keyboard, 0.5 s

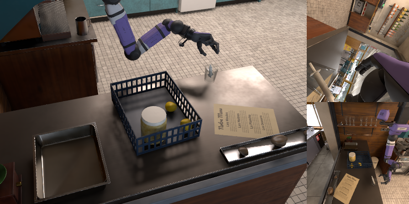R 320 853 1348, 35 30 -89, 93 -3 36, 60, tips 15 10 122, 24 85 123, 7 85 123, -9 31 78, -18 32 70. Base. Camera 1008, 1 67 74, 100 -1 0

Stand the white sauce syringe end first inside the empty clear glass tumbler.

> d9 r30 w17
